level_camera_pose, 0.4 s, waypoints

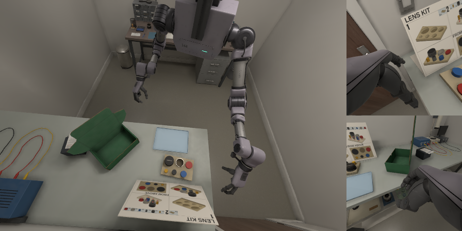R -170 779 599, 40 85 -35, -73 7 -68, 36, tips 15 21 124, 23 72 125, 5 73 125, -11 40 66, -27 38 59. L 341 773 59, -30 95 5, 16 0 99, 96, tips 15 12 123, 26 -105 124, 5 -106 125, -11 -40 66, -27 -37 60. Base. Camera 938, 6 86 51, 100 -7 0
R457695400540585465427507432036t500500500i500500500m500500500r500500500l500500500 L585693265470595505516500599096t500500500i500500500m500500500r500500500l500500500 B500500500

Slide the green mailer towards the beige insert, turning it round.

R458695400540585465427507432036r500500499 L586693265470595505516500599096l500500501 B482425447
